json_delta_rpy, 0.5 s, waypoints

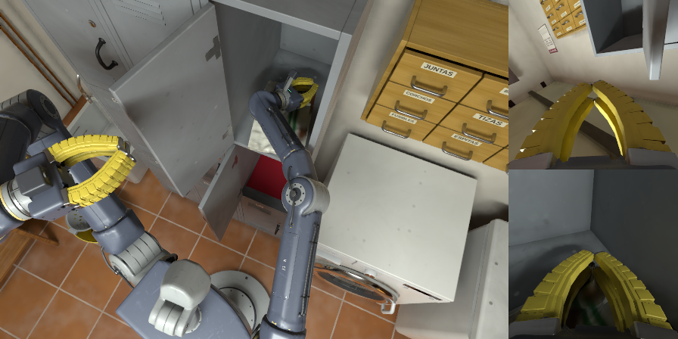R 833 159 1264, 91 -27 -32, -28 -96 -1, 0. L 193 178 1763, 90 -43 3, 41 89 17, 0. Camera 131 -128 2229, 31 25 -92, 60 -80 -1

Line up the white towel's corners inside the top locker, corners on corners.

{"right": {"position": {"x": 14.5, "y": -6.1, "z": -11.6}, "rotation": {"roll": -0.1, "pitch": -1.0, "yaw": -1.7}}, "left": {"position": {"x": 0.0, "y": -0.3, "z": -0.1}}}
